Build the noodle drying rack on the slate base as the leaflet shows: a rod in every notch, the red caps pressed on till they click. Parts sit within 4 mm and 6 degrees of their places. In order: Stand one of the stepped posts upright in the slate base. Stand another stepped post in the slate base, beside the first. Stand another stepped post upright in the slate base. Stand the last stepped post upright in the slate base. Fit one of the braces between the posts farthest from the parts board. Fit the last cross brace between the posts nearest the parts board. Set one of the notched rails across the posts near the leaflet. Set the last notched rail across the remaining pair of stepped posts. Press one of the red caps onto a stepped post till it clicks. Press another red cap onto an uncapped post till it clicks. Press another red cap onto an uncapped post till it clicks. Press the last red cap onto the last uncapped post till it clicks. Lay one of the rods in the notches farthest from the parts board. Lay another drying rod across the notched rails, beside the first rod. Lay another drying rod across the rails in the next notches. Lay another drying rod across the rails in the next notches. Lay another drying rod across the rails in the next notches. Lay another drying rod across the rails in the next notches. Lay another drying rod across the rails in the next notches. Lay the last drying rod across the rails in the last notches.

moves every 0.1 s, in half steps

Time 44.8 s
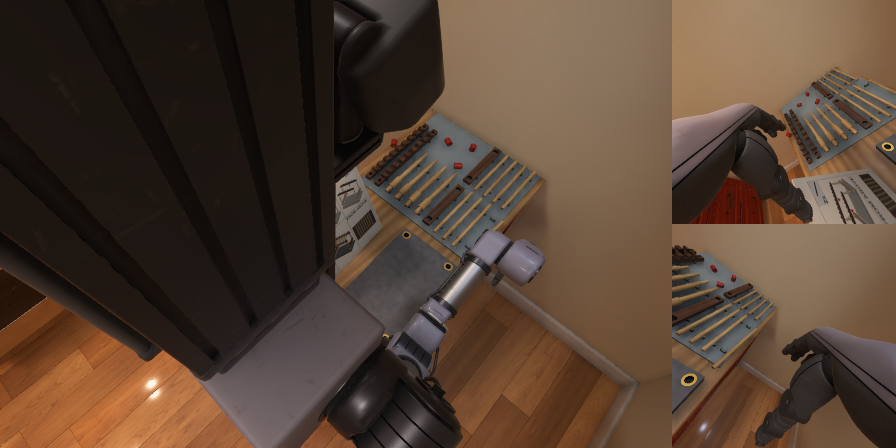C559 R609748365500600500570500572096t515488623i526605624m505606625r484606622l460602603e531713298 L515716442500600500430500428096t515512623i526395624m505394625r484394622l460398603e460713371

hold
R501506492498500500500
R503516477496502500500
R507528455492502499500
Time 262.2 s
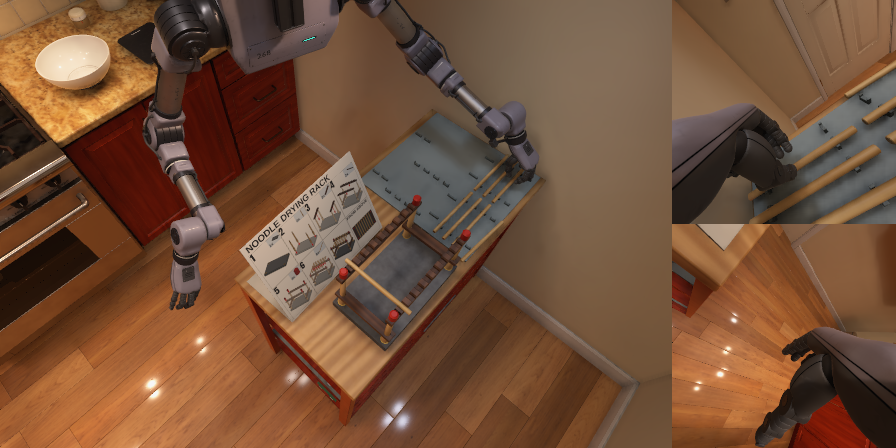C559 R387789371440579513536541416096t515488623i526605624m505606625r484606622l460602603e379725458 L648785464500600500428500570017t515469624i522437625m505438625r489460566l473462559e567714525

L500508498
hold
hold
L498514500500498500500
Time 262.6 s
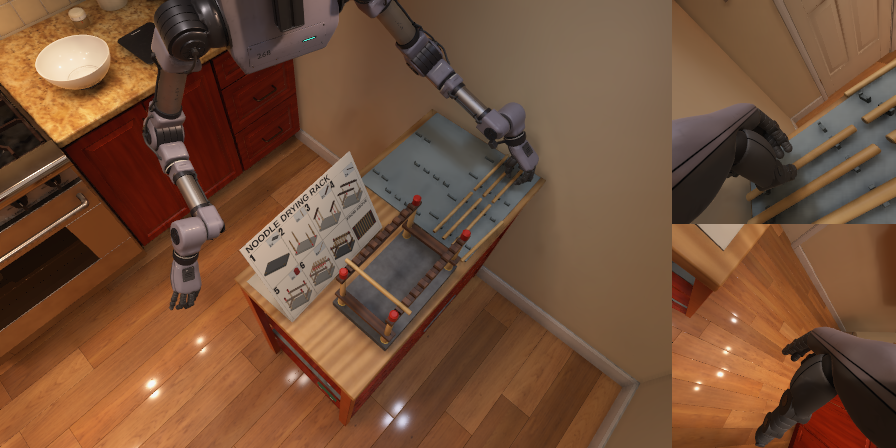C559 R387789370440579513536541416096t515488623i526605624m505606625r484606622l460602603e379725458 L648787463500600500428500570017t515469624i522437625m505438625r489460566l473462559e566715524

L498530500
L498534498
L500530498
L500518500
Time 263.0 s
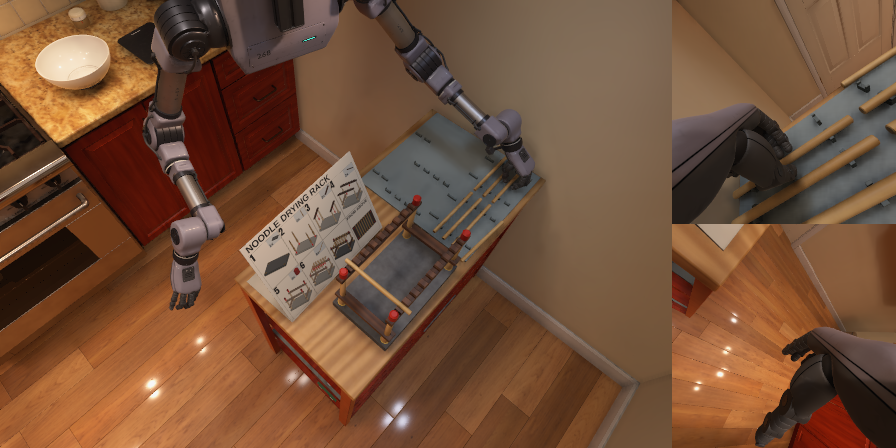C559 R387789370440579513536541416096t515488623i526605624m505606625r484606622l460602603e379725458 L648794463500600500428500569017t515469624i522437625m505438625r489460566l473462559e565716520

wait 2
Lt500498500i500501500m500502500
Lt500495500i500504500m500505500
Lm500505500
Lt500495500i500504500m500506500
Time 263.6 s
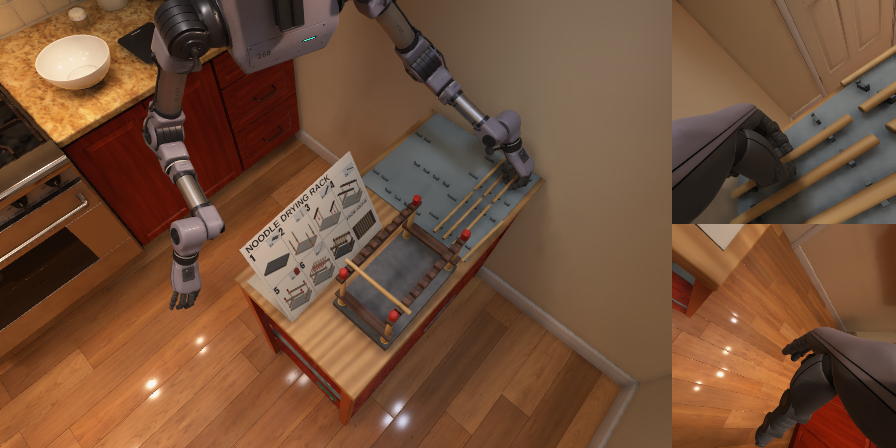C559 R387789370440579513536541416096t515488623i526605624m505606625r484606622l460602603e379725458 L648794463500600500428500569011t515466625i522440625m505441626r489460566l473462559e565716519

Lt501500500i500505500m500501499
Lm500500499
Lt501494498i500501499m500504498
Lt501485495i500504498m500508497r500500498l500500498
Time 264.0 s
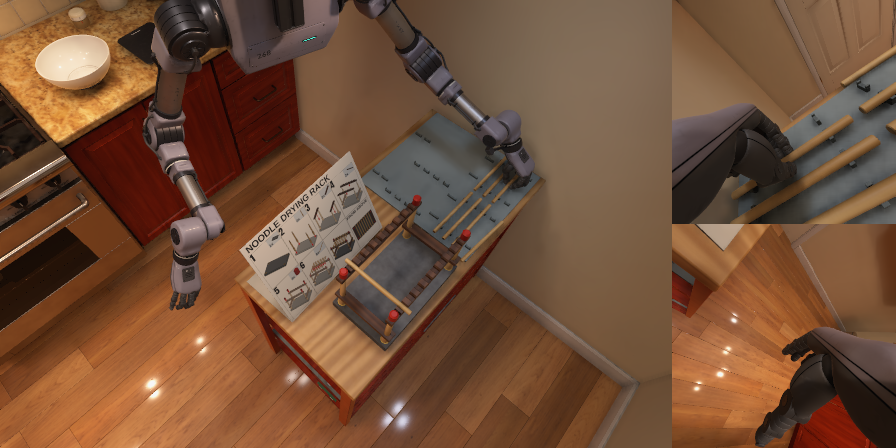C559 R387789370440579513536541416096t515488623i526605624m505606625r484606622l460602603e379725458 L648794463500600500428500569010t515466625i521442626m505441625r489460566l473462559e565716519

Lt502478492i499508496m500512495r500500497
Lt502478492i499510497m500512495l500500497
L500496500i499510496r500500497
L500482500r500500497l500500498
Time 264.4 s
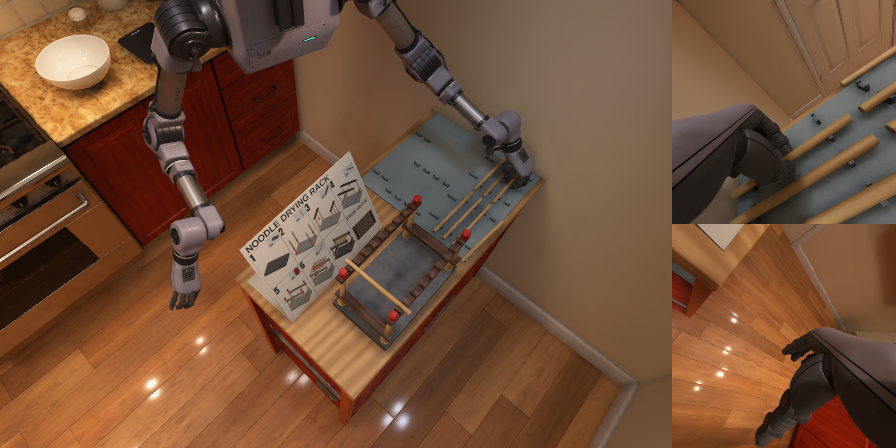C559 R387789370440579513536541416096t515488623i526605624m505606625r484606622l460602603e379725458 L647793463500600500428500569007t514463624i521442625m505442626r489460562l473462556e565716519

L500468500l500500498
L496466496r500500497l500500498
L491468489500502502500
L477466474501508506500r500499497l500499498
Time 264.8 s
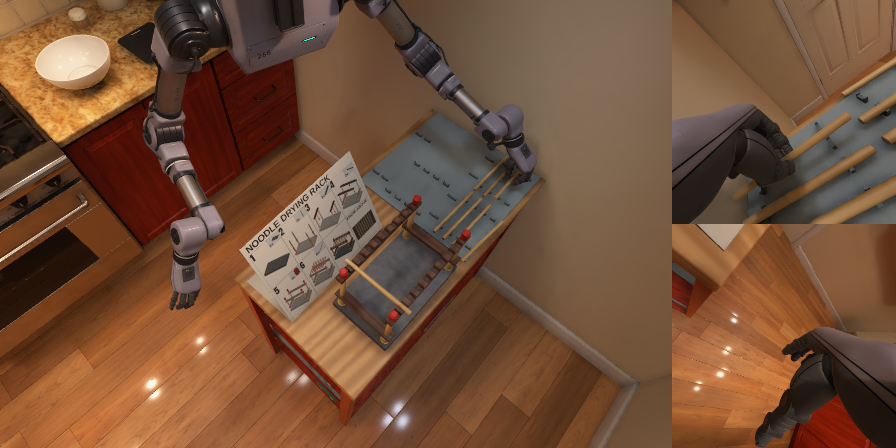C559 R387789371440579513536541416096t515488623i526605624m505606625r484606622l460602603e379725458 L646786462500600500428500570007t514464624i521442625m505442626r489459559l473462554e566715524

L463460460501516508500
L450452447501522508500
L442444436499524510500r500499499l500499498
L440442432499528512500
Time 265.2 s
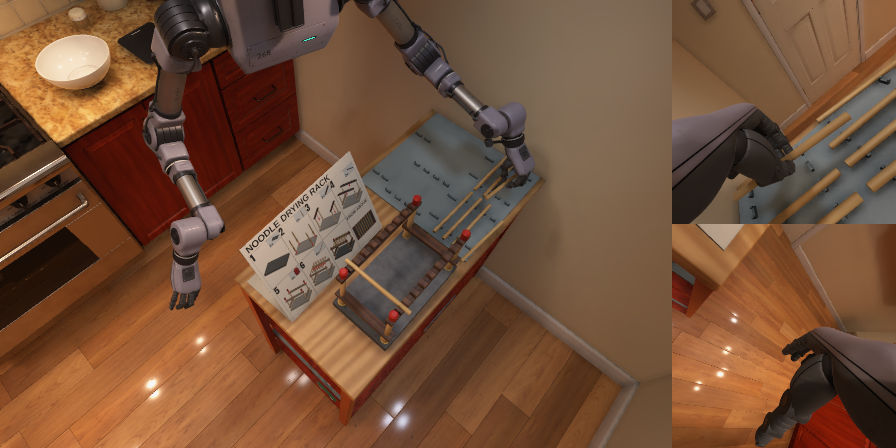C559 R387789371440579513536541416096t515488623i526605624m505606625r484606622l460602603e379725458 L636776451494600501440495579006t514464624i521442625m505443626r488458557l473461552e565715525

L438442433499530512500
L434440435497532510500
L434440435497532510500
L436440437497534510500
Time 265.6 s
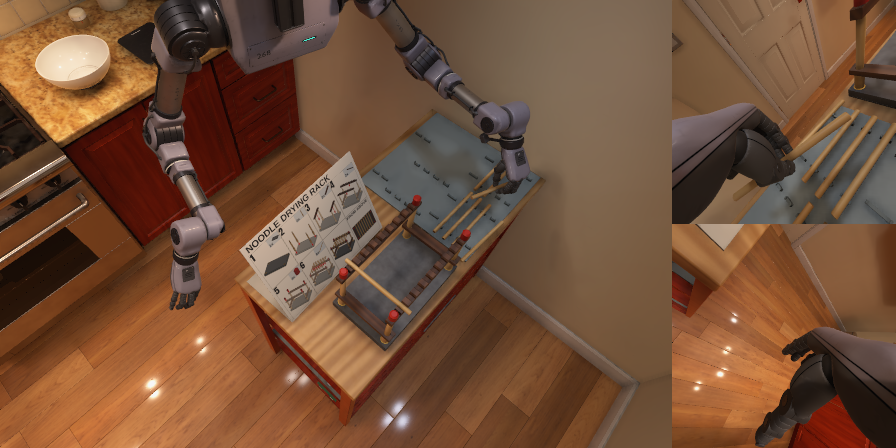C559 R387789371440579513536541416096t515488623i526605624m505606625r484606622l460602603e379725458 L621763437487599503460492591006t514464624i521442625m505443626r488458556l472461551e566716520

L434438435497534510500
L434440435497534510500
L432442435495534511500
L432442437493534509500
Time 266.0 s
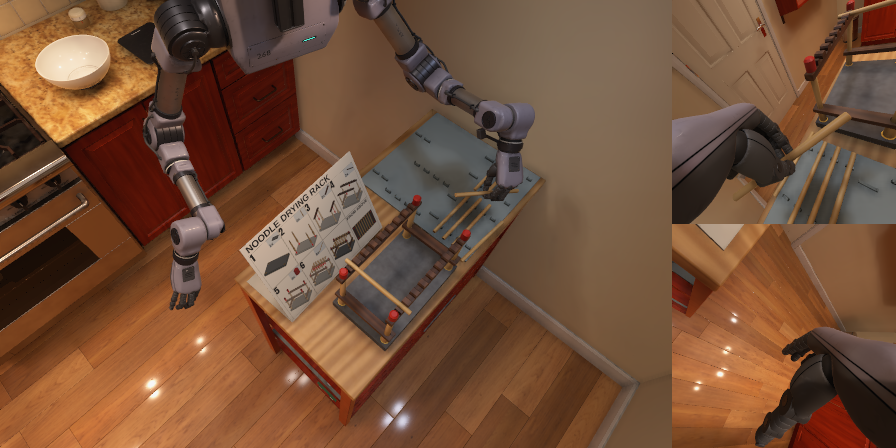C559 R387789370440579513536541416096t515488623i526605624m505606625r484606622l460602603e379725458 L608751425482598504482493598006t514464624i521442625m505443626r488458556l472461551e565717508

L431444440493532507500
L428446436491532507500
L426448436489530505500
L424452436489528505500
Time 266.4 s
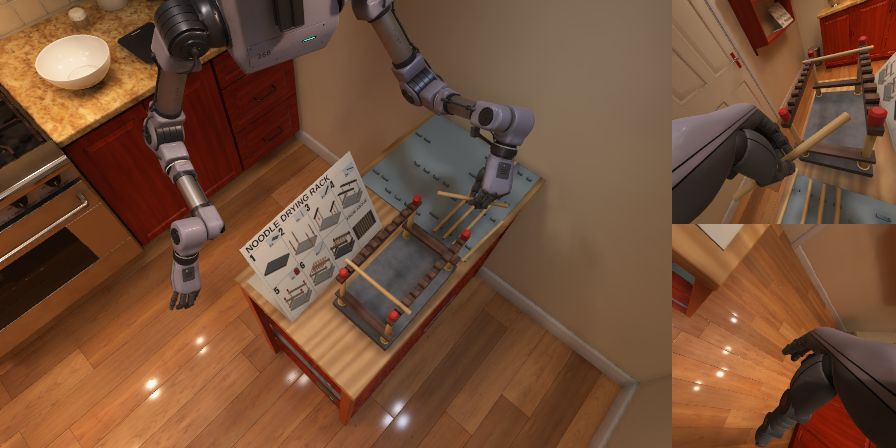C559 R387789370440579513536541416096t515488623i526605624m505606625r484606622l460602603e379725458 L590738410478598502509500600006t514464624i521442625m505443626r488458556l472461551e560718494

L422458436488526503500
L422464434484526502500
L422472436484524502500
L420478435484524502500
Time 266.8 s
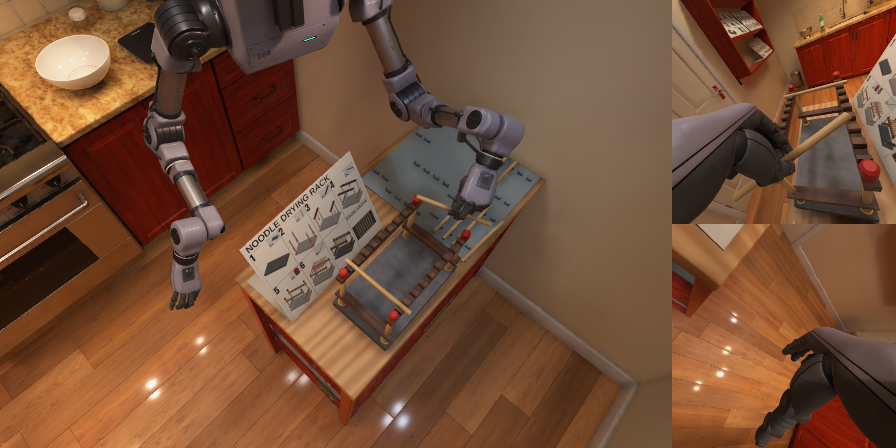C559 R387789371440579513536541416096t515488623i526605624m505606625r484606622l460602603e379725458 L573730395477597496529511595006t514464624i521442625m505443626r488458556l472461551e550718479

L418484433482524500500
L418492431482522498500
L418500431481522496500
L418508431479524496500
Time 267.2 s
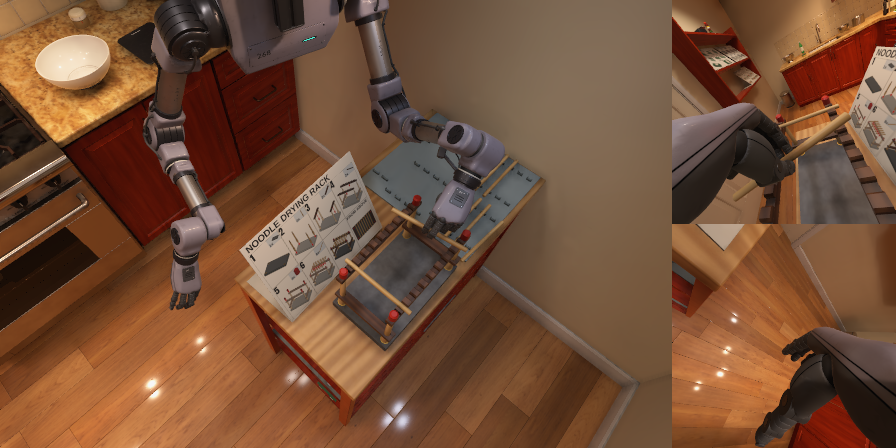C559 R387789371440579513536541416096t515488623i526605624m505606625r484606622l460602603e379725458 L554728380476596487546523586006t515464624i521442625m505443626r488458556l472461551e536716467

L422516432481524496500
L424522434481524496500
L431524440483522496500
L444524452488516497500
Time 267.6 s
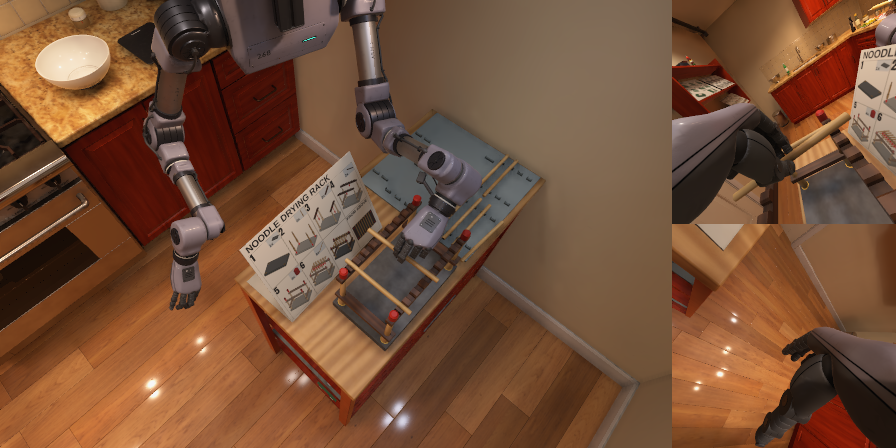C559 R387789370440579513536541416096t515488623i526605624m505606625r484606622l460602603e379725458 L537733365476595478561532572006t515464624i521442625m505443626r488458556l472461551e525712458

L460520464494508499500
L473520475
L480520480498500500500
L489524489
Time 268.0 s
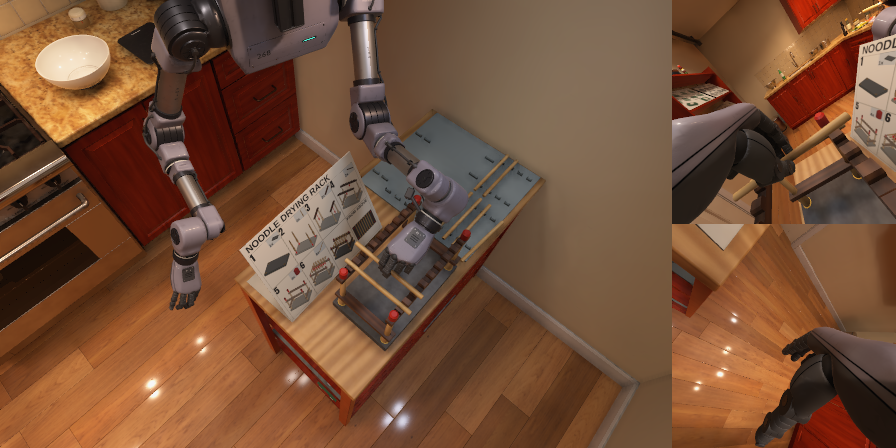C559 R387789370440579513536541416096t515488623i526605624m505606625r484606622l460602603e379725458 L530737358475594477564534569006t515464624i521442625m505443626r488458556l472461551e522710454

L498524496
L500516500
hold
L500500500
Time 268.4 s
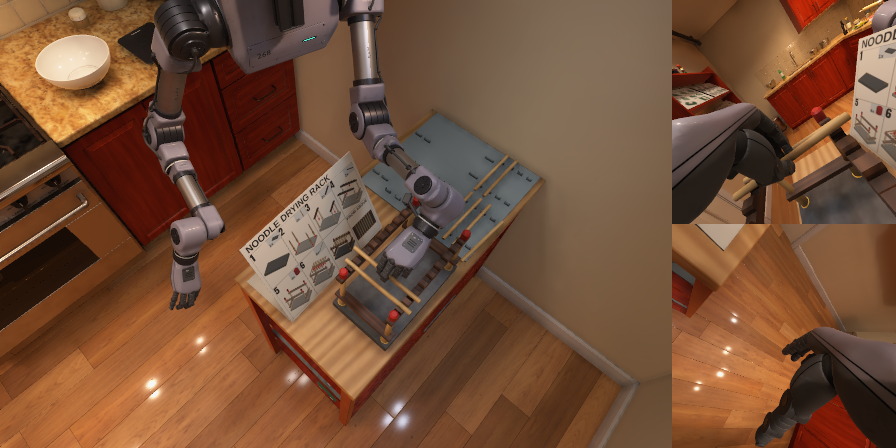C559 R387789370440579513536541416096t515488623i526605624m505606625r484606622l460602603e379725458 L530741358475594476564534569006t515464624i521442625m505443626r488458556l472461551e522710454

L500500500500500498500
hold
hold
L500502502498500498500
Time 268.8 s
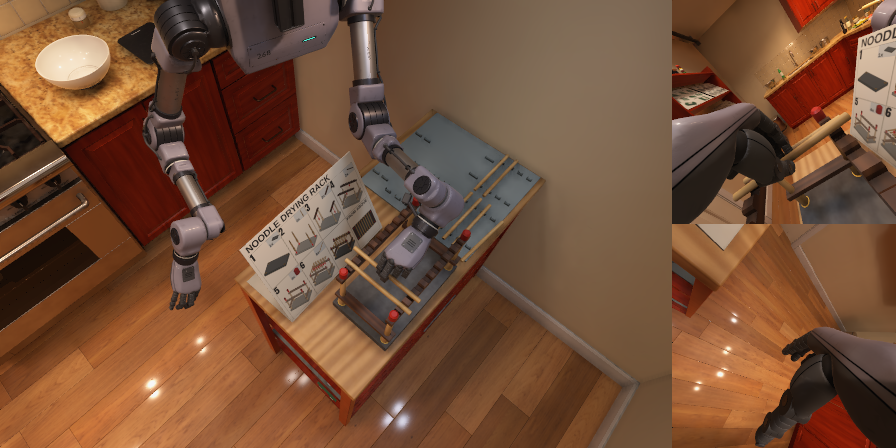C559 R387789370440579513536541416096t515488623i526605624m505606625r484606622l460602603e379725458 L530741358476594476564534569006t515464624i521442625m505443626r488458556l472461551e521710454

L498508502495500494500
L496520500
L498526500
L502516500
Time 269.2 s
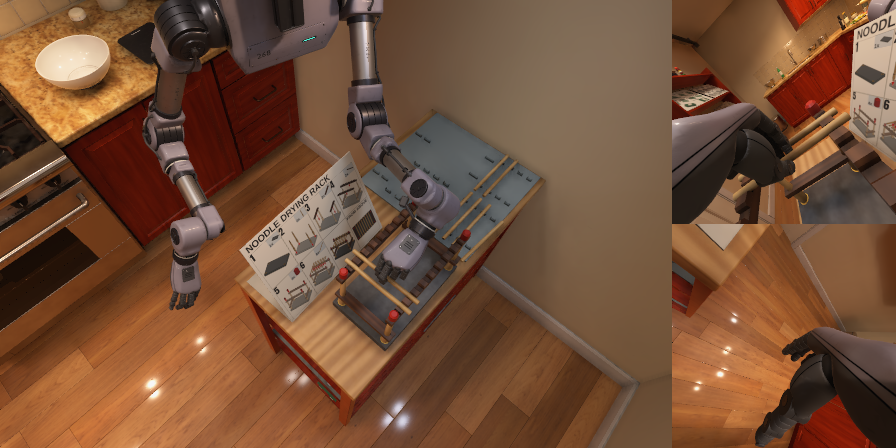C559 R387789370440579513536541416096t515488623i526605624m505606625r484606622l460602603e379725458 L530745358478594474565534568006t514464624i521442625m505443626r488458556l472461551e520711455

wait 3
Lt502480492m500511495r500499499l500499500
Lt501490497i500504499m500505498
Lt500501500i500499500m500501500r500501500l500501500
Lm500499500r500501501l500501500
hold
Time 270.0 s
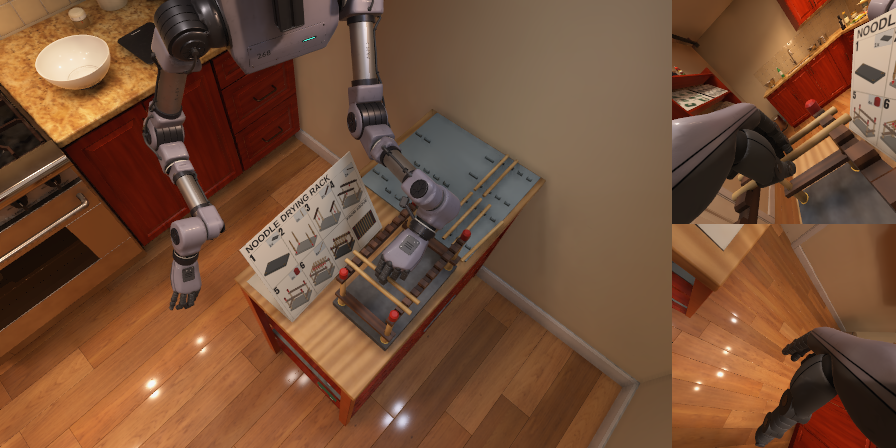C559 R387789370440579513536541416096t515488623i526605624m505606625r484606622l460602603e379725458 L530745358478594474565534568010t515466625i522441625m505442626r488458556l472461551e520711455

Lt500500499i500499500m500499500
Lt500501500i500498500m500498500
Lt500504500i500496500m500496500
Li500497500
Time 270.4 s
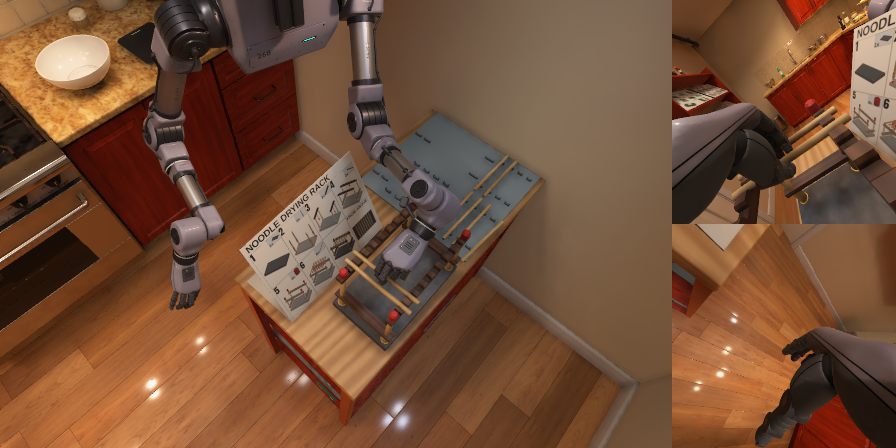C559 R387789370440579513536541416096t515488623i526605624m505606625r484606622l460602603e379725458 L530745358478594474565534568013t515467624i522439625m505439626r488458557l472461551e520711455

Lr500501503l500501502
Lt500501500i500501500m500499499r500501505l500501505
L500490500i500501500r500502506l500500506
L500474500i500500501r500501506l500501505
